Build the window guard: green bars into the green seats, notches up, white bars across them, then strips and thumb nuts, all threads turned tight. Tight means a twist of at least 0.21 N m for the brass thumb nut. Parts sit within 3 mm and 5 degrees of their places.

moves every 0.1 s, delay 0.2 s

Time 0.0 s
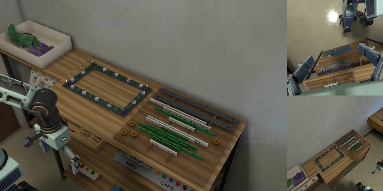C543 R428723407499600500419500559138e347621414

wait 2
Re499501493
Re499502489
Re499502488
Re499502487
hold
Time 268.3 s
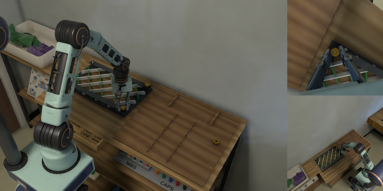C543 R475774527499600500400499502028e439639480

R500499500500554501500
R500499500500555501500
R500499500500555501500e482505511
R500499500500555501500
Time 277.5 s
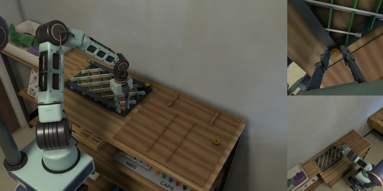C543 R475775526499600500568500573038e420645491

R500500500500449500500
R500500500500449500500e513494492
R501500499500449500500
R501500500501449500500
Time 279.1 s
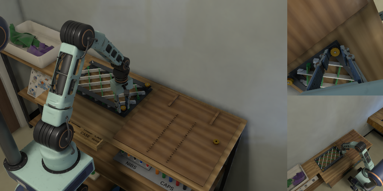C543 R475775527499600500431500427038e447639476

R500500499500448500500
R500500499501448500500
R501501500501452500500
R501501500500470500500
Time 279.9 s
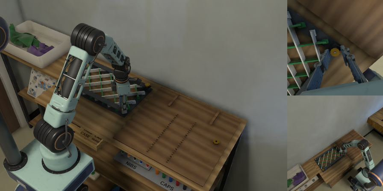C543 R475774527499600500530500405038e455639472

R500501500500543500500
R498501500500551500500
R498501500500552500500
R499501500500551500500
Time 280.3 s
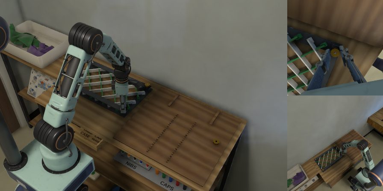C543 R475774527499600500480500402029e451639474

R499501500499551501500
R499501501499552501500
R499500501500551500500e483501510
R499501501500550500500
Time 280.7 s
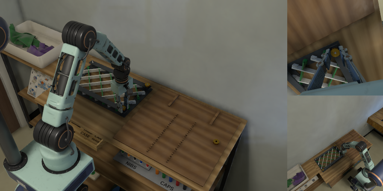C543 R475775526499600500417499444028e445639477

R499501501500550501500
R500501501500551501500
R500501501500550501500
R500501501500550501500
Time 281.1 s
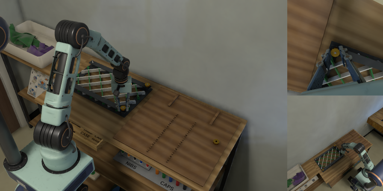C543 R475775526499600500401499516028e439639480

R500501501500551501500
R501501501500551501500e484505511
R501501501500550501500
R501501501500551500500
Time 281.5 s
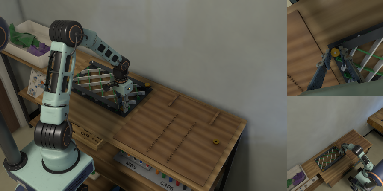C543 R475775526499600500439500580028e432641484

R501501501500549500500
R501501501500540500500
R501501501500532500500
R501501501500527500500
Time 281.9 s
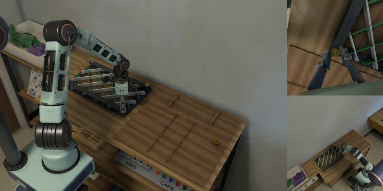C543 R475775527499600500505500600028e426643488

R501501500500526500500
R501501500500527500500
R501501500500526500500
R501501500500526500500
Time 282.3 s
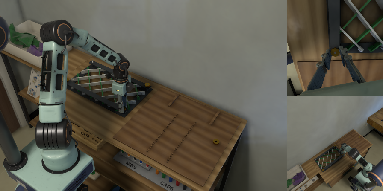C543 R475775527499600500544501590028e423644490

R501501500500526500500
R501501500500527500500
R501501500500526500500e489507507
R500500500500495500500
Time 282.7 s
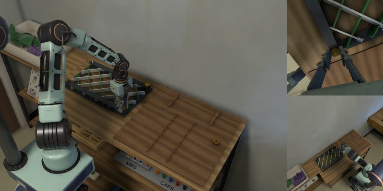C543 R475775527499600500575501566028e420646492

hold
R500500500500493500500
hold
hold
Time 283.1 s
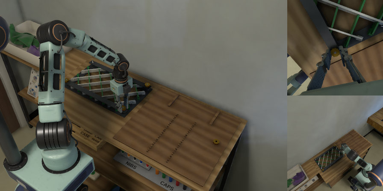C543 R475775527499600500573501569028e419646492

R500500500500499500512
hold
hold
R500500500500499500500
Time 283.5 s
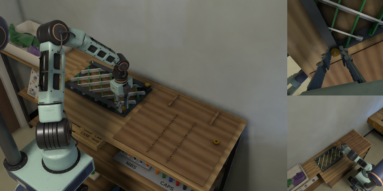C543 R475775527499600500572501569039e419646492

R500499500
R500495500
R500489500
R502483499
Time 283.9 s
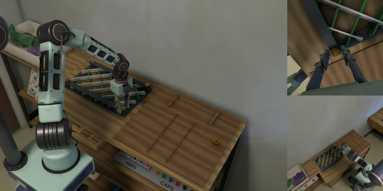C543 R475774527499600500572501570040e419646492

R506481497500498500504
R518488492500493500500
R531496487500488500500
R541500483500485500500
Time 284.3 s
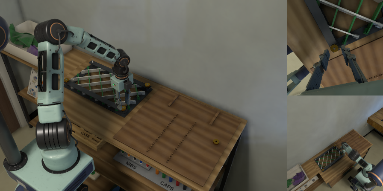C543 R478767525499600500568500573044e420643488

R546500481500483500500
R548500479500482500500
R549500479500481499500
R548500479500481499500
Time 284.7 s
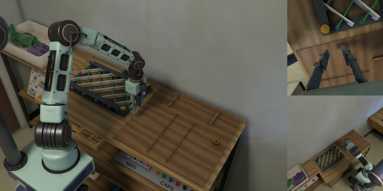C543 R498767517499600500548500588044e435644487

R549500479500482499500
R550501478500482500500
R548500479500482500500
R549500479500481499500
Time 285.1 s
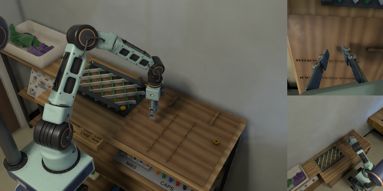C543 R519767507498600500522500598044e451647485

R548500480500481499500
R547500480500482499500
R547500479500483499500
R547500480500482499500e533520490
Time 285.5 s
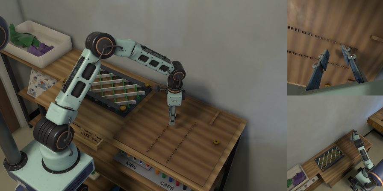C543 R540767498499600500494500600044e467653481

R549500479500481499500e534523488
R549500480500482500500e534526485
R548500479500482499500
R548501479501482499500
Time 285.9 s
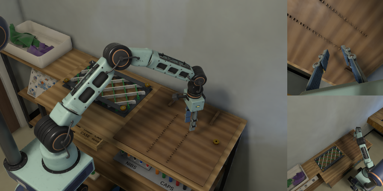C543 R561767489498600499467500594044e482663475

R548501480501482499500
R544501482500484499500
R537503485500486499500
R523510491500491499500
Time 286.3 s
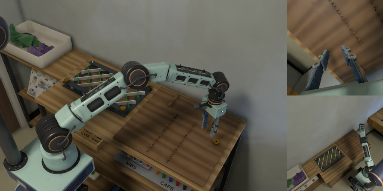C543 R581767480498600499444500583044e497679465

R511516496500496499500
R504514501
R501510501
hold
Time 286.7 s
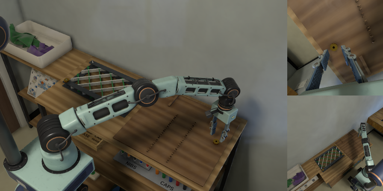C543 R587773477499600499437500577044e503691461

R500501501
hold
hold
R500501499
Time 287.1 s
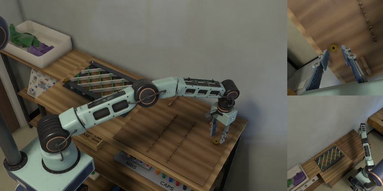C543 R587774477499600499437500577044e502691461

R500503497
R499506496501501500500
R499508497
R499509498
R500509498500501500500
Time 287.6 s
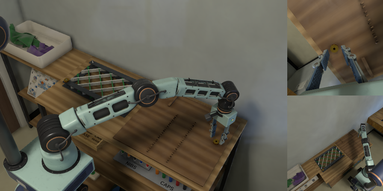C543 R587776476499600500437499578044e502690461

R500507499
R500505499
R500503500
hold
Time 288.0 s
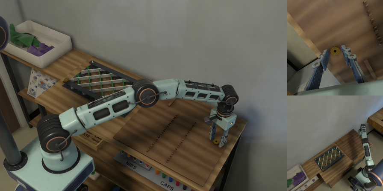C543 R587779475499600500438499579044e503691461

R500500500500500500460
R500500500500500500460
R500500500500500500460
R500500500500500500463
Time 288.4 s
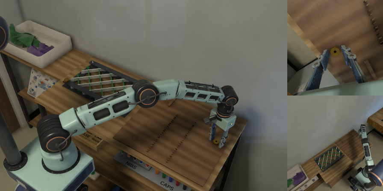C543 R587780475499600500438499579042e503691461

hold
hold
hold
hold
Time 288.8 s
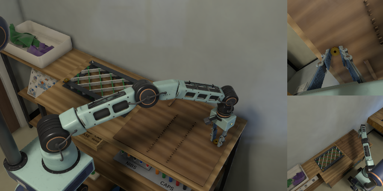C543 R587780475499600500438499579028e503691461

R500495500
R500489500
R499477500500499500500
R498467502500498500500
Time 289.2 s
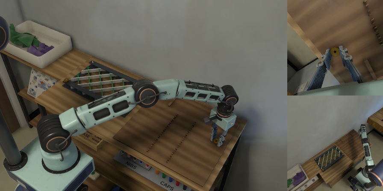C543 R587778475499600501438499579028e502690461

R493462507500495500500
R488463513500490500500
R484470519500486500500
R480480522499483501500
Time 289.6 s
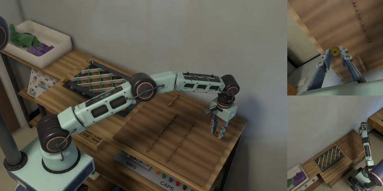C543 R584763478500600501432499573028e499680462

R478491524499481501500
R478497525500481500500
R479500524500481500500e484485514
R478500524500481500500e484487514
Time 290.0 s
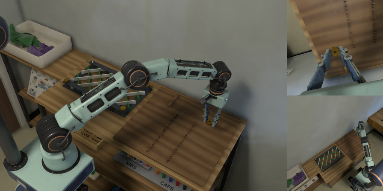C543 R575757489499600500414499552028e492671467

R479500524500482500500
R479499524500482500500
R479499524500481501500
R479500524500481501500
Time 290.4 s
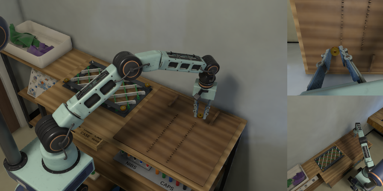C543 R566757499499600500403500525028e485665472

R478500524500482500500
R478499525501481500500
R478500525500481500500
R478500525500481500500
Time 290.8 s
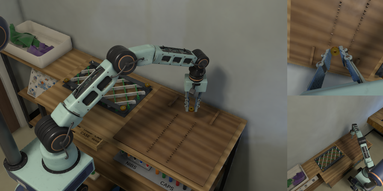C543 R557757510499600500400499497028e480662475

R478500524500482500500
R478499524500482500500
R479499524500481500500
R478499525500481501500
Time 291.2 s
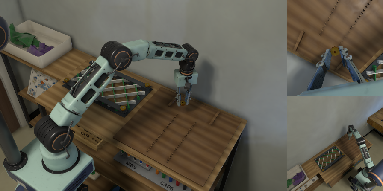C543 R547757521499600500405499469028e476660478

R478500524501481501500
R478500525501481500500
R478500525500481500500
R479500524500481500500
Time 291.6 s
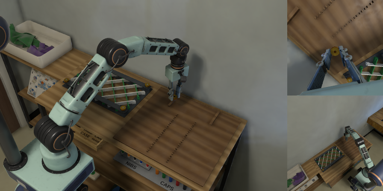C543 R538757532499600500418499442028e472659481

R479500524500482500500
R478499524500481500500
R478500525500481500500
R478500525501481500500e491503511
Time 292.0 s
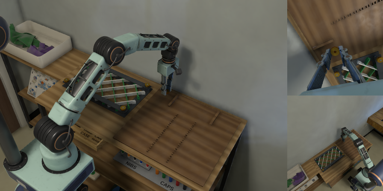C543 R528757543499600499438499422028e469659485

R478500525501481500500
R478499524500481500500
R478500525500481500500
R478501524500482500500
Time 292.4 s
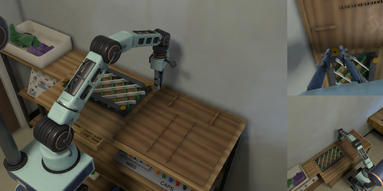C543 R519757554499600500463499407028e466661489

R478500524501481500500
R478499525501481500500
R479500524500482500500
R478500524500482500500
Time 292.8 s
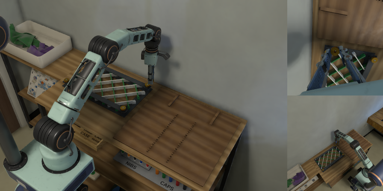C543 R510757564499600500491500400028e463665494

R480500523500482500500
R481500521500483500500
R487504515500489500500
R492507508501494501500
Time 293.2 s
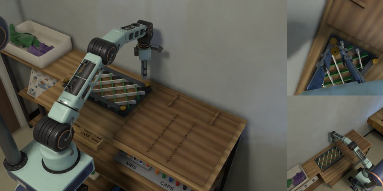C543 R501757574500600499518499402028e461670499

R497505503
hold
R500500500500500500500
hold
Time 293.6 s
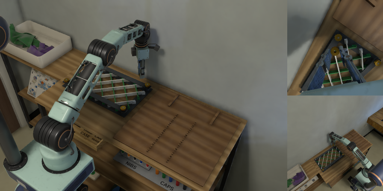C543 R499759577499600500523500403028e460672500

hold
B500503500
B499508500
R500499500 B498514500
B498520500
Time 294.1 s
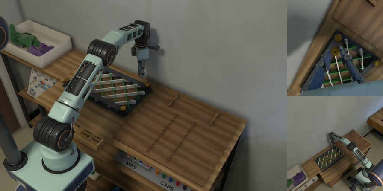C543 R498759577499600500523500403028e459672501

B498524499
B497528499
B496532499
B496535499
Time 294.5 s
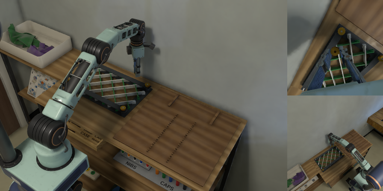C543 R491759581499600500523500403028e450672505

B496536499
B496536500
R500500500 B497534500
B497532499
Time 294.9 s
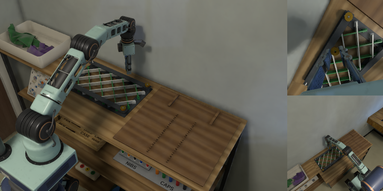C543 R477759588499600500523500403028e437672513

B497530499
B497528499
B497523500
B498519500
